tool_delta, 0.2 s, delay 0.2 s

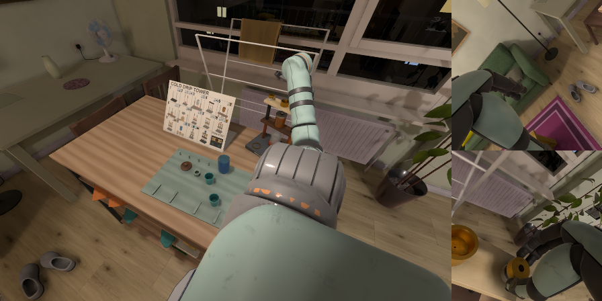R 307 413 652, 0 100 0, 89 0 46, 26, tips 12 21 105, 20 59 106, 5 59 106. L -562 172 -152, 0 100 0, 89 0 -45, 81, tips 13 10 103, 18 -89 104, 3 -90 105. Base. Head -63 46. Camera 699, 0 72 69, 100 0 0

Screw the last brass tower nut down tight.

R500500500501500404506t500497500i500502500m500502500 L500501500500500500500 B500500500 E500500
